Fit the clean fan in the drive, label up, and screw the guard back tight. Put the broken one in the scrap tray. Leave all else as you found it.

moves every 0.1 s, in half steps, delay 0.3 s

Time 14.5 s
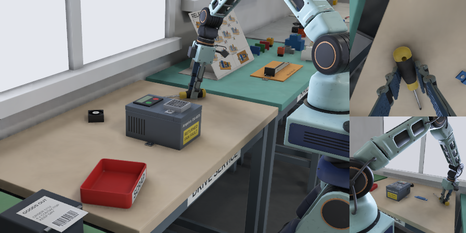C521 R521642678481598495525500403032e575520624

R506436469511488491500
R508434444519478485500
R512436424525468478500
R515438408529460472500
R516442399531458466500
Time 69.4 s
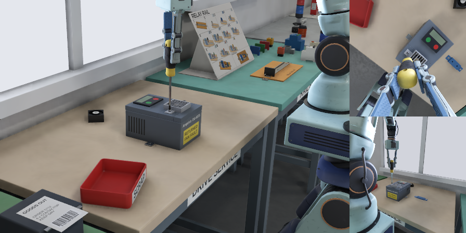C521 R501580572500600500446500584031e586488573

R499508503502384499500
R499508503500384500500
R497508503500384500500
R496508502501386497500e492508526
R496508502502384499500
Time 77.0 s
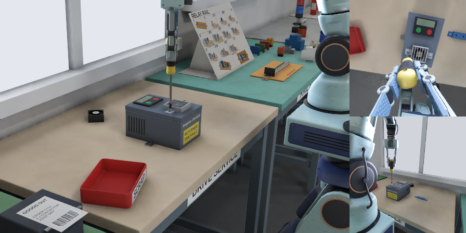C521 R501578571500600500518500598031e586488571

R500508500500500500500
hold
hold
R501508502499452498500
R499508503499404498500
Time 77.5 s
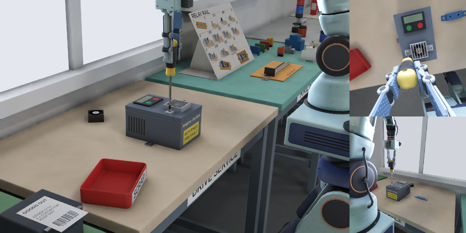C521 R501580571500600500545500589031e586488571

R499508503500388500500
R500508504500388500500
R500508504500386500500
R499508503500386500500e499504518
R499508503500386500500
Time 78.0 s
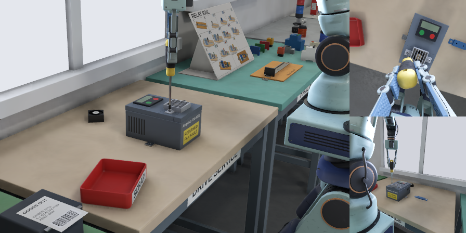C521 R501580572500600500481500598031e586488572

R499508503500386500500
R497508503500386500500
R497508503500386500500
R497508503500386500500
R498508501500394500500
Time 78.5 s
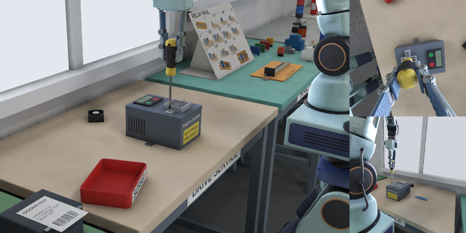C521 R500580572499600500405499531031e586489576

R498508501502434499500
R498508501502474499500
hold
hold
R501502502
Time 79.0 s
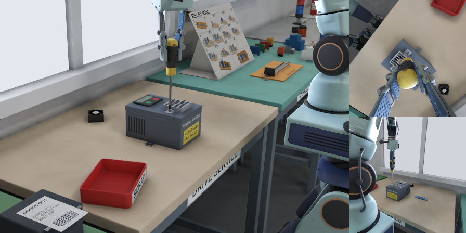C521 R500580572500600500412500452031e585489579

R501498502
R501486502500500500500
R501474502500502500500
R500466509500512500500
R497466519500524500500
R498474529498542501500
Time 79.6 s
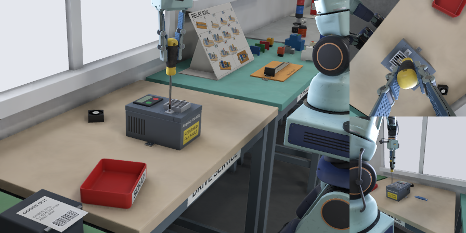C521 R500579573500600500413500452031e586489579

R497482537499556503500
R496490544499564503500
R495498548499570503500
R496502550499572503500
R495500548499572503500
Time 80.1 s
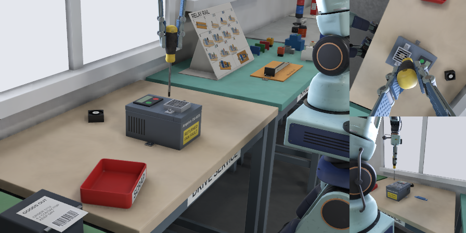C521 R499571579499600499402499480031e588489578

R495500548496572502500
R496500550496572502500
R496500550496572502500
R495500548496574502500
R495502548496574502500
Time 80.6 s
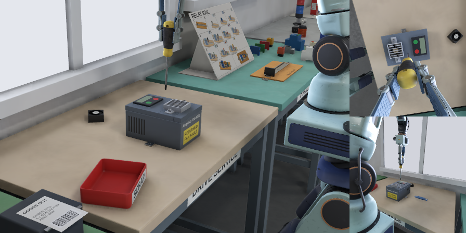C521 R498571592496600499412497547031e587489579

R496502550496572502500
R496500550495572502500
R495502548495572502500
R496506550495572502500
R496512550494572501500
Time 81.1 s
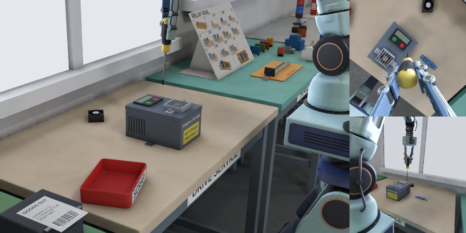C521 R497571606494600498462499593031e585490582

R496516550494572501500
R495518548494572501500e490510522
R495520548492570501500
R496520550492572501500
R495522548492572501500
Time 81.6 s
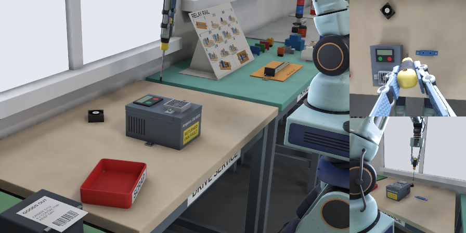C521 R496574620491600497530505595031e582492586

R495522548492572501500
R496520550492572501500
R496518546492566501500
R497512528494540501500
R498504510498514501500
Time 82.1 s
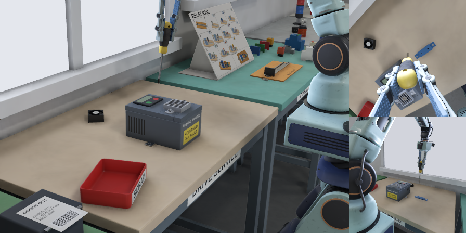C521 R495580633488599497583512554031e579495591

hold
hold
R498508521496530500500
R497518541491562500500
R496522550487572499500
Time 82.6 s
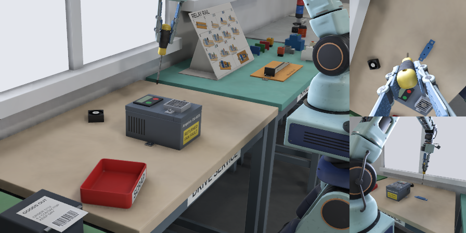C521 R494582639486599497596515524031e576497594

R496520550487572501500
R496520550489572500500
R495522548489570500500
R494522549489570500500
R496520550487570499500
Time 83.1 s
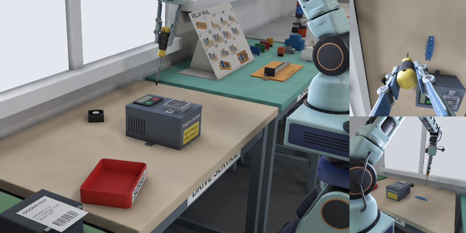C521 R494587649484599495595514474031e572501598

R495520548487570499500
R497524547488568499500
R498530538489558500500
R498536529492544501504
R500542520496528500500
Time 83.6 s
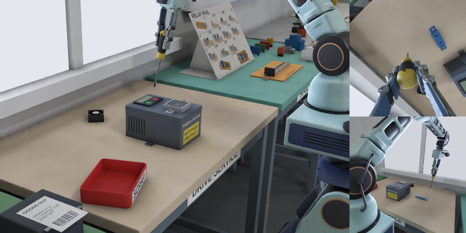C521 R492593663482598495558506419031e566509604

R499544512498514501500
R503538503
R510528502
R524522505
R537522510
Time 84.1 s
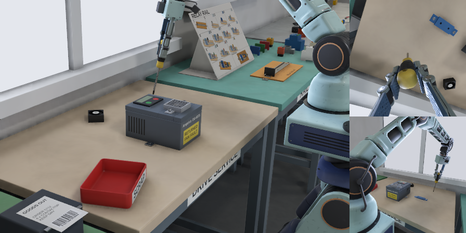C521 R492603670480598495525500403031e562515609

R552528514
R562540516
R563552513500500496500
R561554514
R557558514
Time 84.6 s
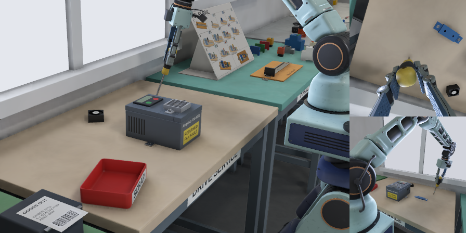C521 R500610673478597495524501403031e566513610

R550566515
R540570511e509518529
R532570508
R522560505
R515550504
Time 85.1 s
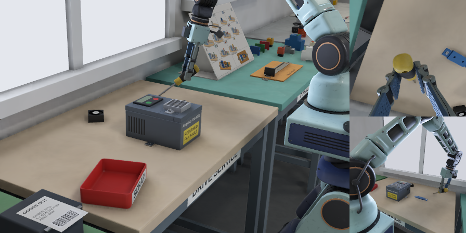C521 R516625676480598495524500403031e570513614

R508534503
R505520502
R503508501
hold
hold
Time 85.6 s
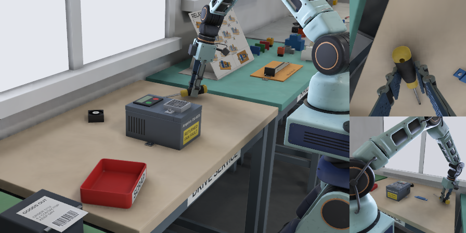C521 R522641678480598495524500403031e571519620

R500500500499500498521
hold
hold
hold
hold
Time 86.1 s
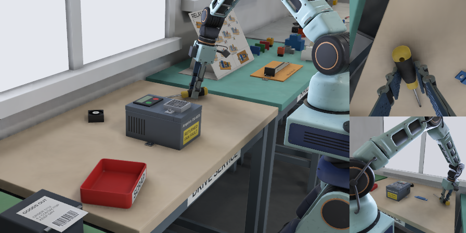C521 R522642678480598495524500403033e570519621

hold
R499480498
R499460494500498500500
R497446479502494499500
R495446460503490497469
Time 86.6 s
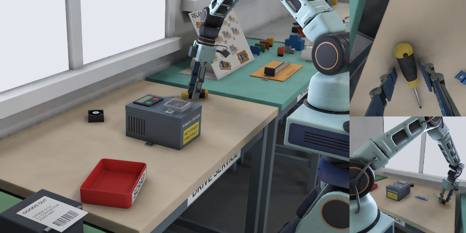C521 R522642678481598495524500403052e570519621

R493448440505486496500
R491456423505480496500
R490462410505476496500
R489466402504474494500
R489466402504474494500
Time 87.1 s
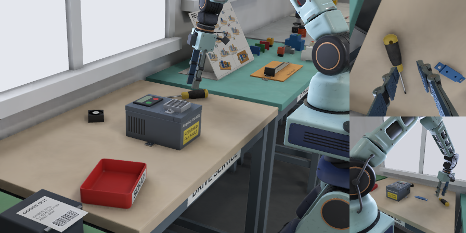C521 R521627667483598496533502406037e572509611

R489466402504474494500
R489468402503474492500
R486468401503474492500
R487468403501474493500
R489468402502474495500
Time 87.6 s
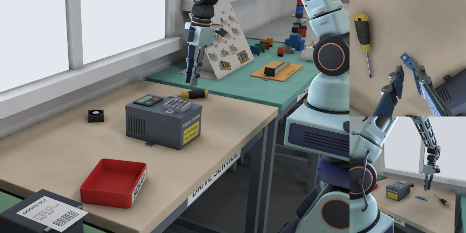C521 R517618641488599498555505417021e576497593

R489468402502474495500
R489472402501474493500
R487480403501474493500
R487488407501476493500
R491502423501480493500
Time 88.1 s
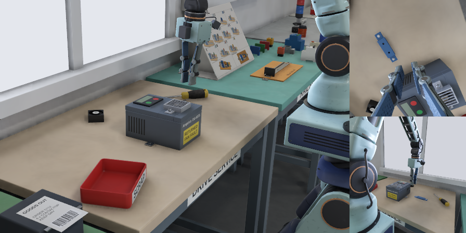C521 R514609614494600499574504433021e581491579

R494516443500484496500
R495526465499490498500
R497528484
R499518494
hold
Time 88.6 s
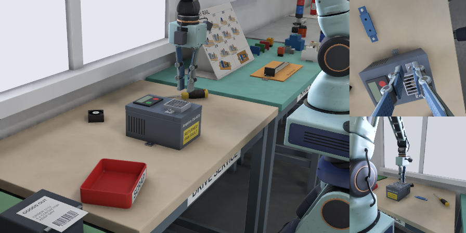C521 R511609593500600500586500449021e582489572

hold
hold
R498504501
R498508501500498500500
R497512499
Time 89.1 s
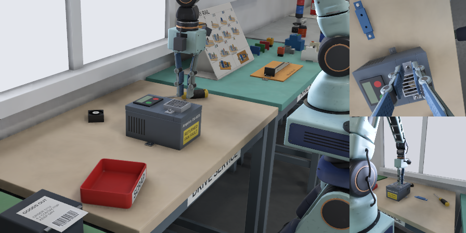C521 R511612591500600500586500449021e580490572

R499514498500500500500
R499514498
R500512500
hold
hold
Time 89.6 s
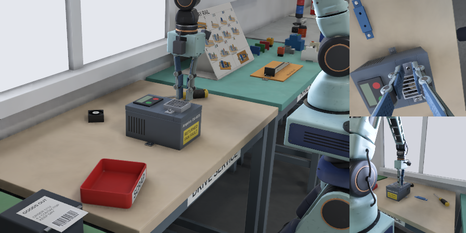C521 R511615591500600500587500450021e578491573

hold
R500502500
R500508500
R500512500
R500510500
R500500500
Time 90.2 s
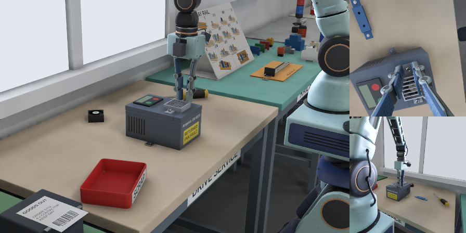C521 R511616591500600500586500450021e577491573

hold
hold
hold
hold
hold
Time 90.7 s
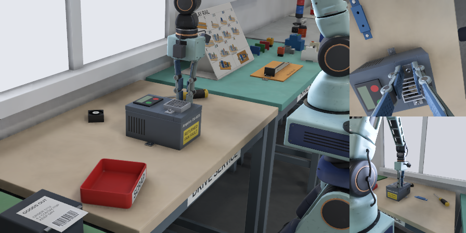C521 R511617591500600500586500450021e577492573

R500498500
R500496500500500500479
hold
hold
hold
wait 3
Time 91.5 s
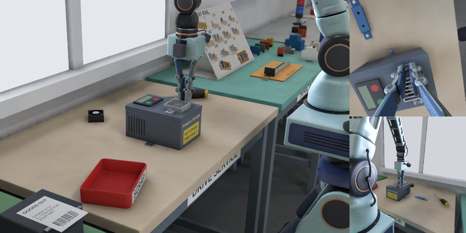C521 R511617591500600500586500450010e577491573

hold
R498498501
R498494501
R500490500
R500488500
R500492500
hold
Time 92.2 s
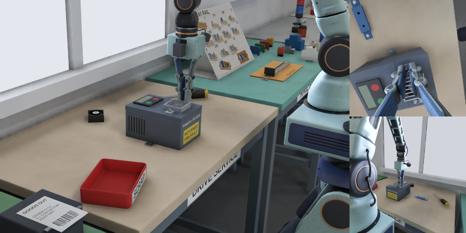C521 R511616591500600500587500450009e577491573

R500500500
hold
hold
R501486502
R501470506
R501464522
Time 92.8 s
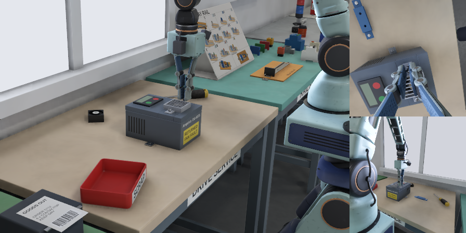C521 R511614591500600500586500450009e578491572

R498470540
R498484564
R499500581
R499518590
R499532595
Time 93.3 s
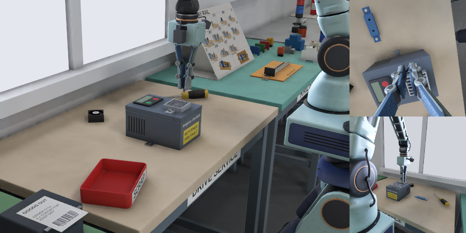C521 R511607598500600500587500450009e581490573

R498546593
R498552589
R500556583
R500556577
R499556562
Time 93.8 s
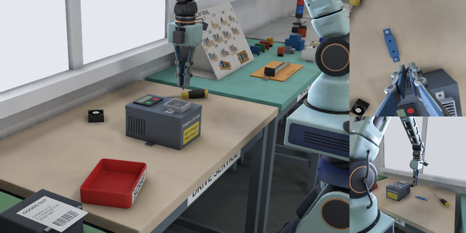C521 R511615623501600499587499450009e574495583

R498556545
R499550522
R501542508
R501532502
R500522500
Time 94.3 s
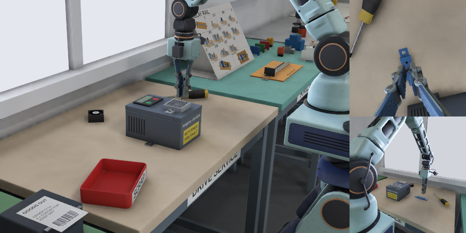C521 R510631640500600500586500450009e564505596

R500512500
hold
hold
hold
R498502496
